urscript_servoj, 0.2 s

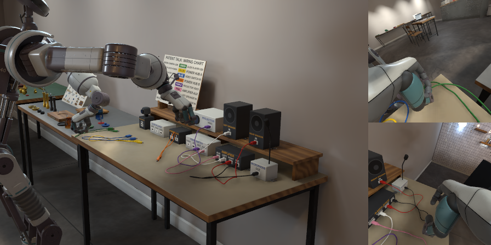R joints 128 77 -126 122 -129 94 -36, 579 -513 1037, 25 0 -97, -1 -100 0, 20, tips 24 30 133, 25 86 135, 9 54 93. L joints 102 49 -125 113 -88 89 49, 430 327 819, 6 20 -98, 95 -31 -1, 0, tips 24 -49 134, 28 -64 137, 9 -56 78. Torso joints 524. Base. Camera -582 -2102 1571, 57 78 -26, 81 -59 0
servoj([2.2282, 1.3376, -2.1971, 2.1357, -2.2483, 1.6412, -0.6316]) # right
rq_move(212) # right
set_thumb([0.024, 0.030, 0.133]) # right
set_index([0.025, 0.086, 0.135]) # right
set_middle([0.009, 0.054, 0.093]) # right
servoj([1.7789, 0.8617, -2.1883, 1.9693, -1.5344, 1.5517, 0.8619]) # left
rq_move(255) # left
set_thumb([0.024, -0.049, 0.134]) # left
set_index([0.028, -0.064, 0.137]) # left
set_middle([0.009, -0.056, 0.078]) # left
set_torso([0.524])
set_base([0.000, 0.000, 0.0000])

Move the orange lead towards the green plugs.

servoj([2.2276, 1.3372, -2.1975, 2.1344, -2.2486, 1.6405, -0.6319]) # right
set_middle([0.009, 0.054, 0.092]) # right
servoj([1.7465, 0.8723, -2.1855, 1.9830, -1.5610, 1.5372, 0.8847]) # left
rq_move(254) # left
set_thumb([0.026, -0.063, 0.125]) # left
set_index([0.031, -0.049, 0.126]) # left
